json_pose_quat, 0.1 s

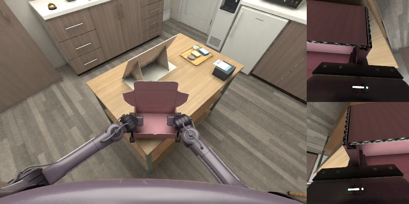R 513 -116 841, 53 1 -85, -1 100 0, 9. L 507 120 842, 54 1 -84, -1 100 0, 9. Base. Camera 127 2 1563, 58 2 -82, 3 -100 0
{"right": {"position": [0.513, -0.116, 0.841], "rotation": [0.277, -0.003, 0.961, 0.002], "gripper": 0.009}, "left": {"position": [0.507, 0.120, 0.842], "rotation": [0.283, -0.006, 0.959, 0.002], "gripper": 0.009}, "base": [0.000, 0.000, 0.000]}

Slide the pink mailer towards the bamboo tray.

{"right": {"position": [0.512, -0.115, 0.841], "rotation": [0.276, -0.004, 0.961, 0.001], "gripper": 0.000}, "left": {"rotation": [0.284, -0.010, 0.959, 0.003], "gripper": 0.000}, "base": [0.002, -0.002, 0.002]}
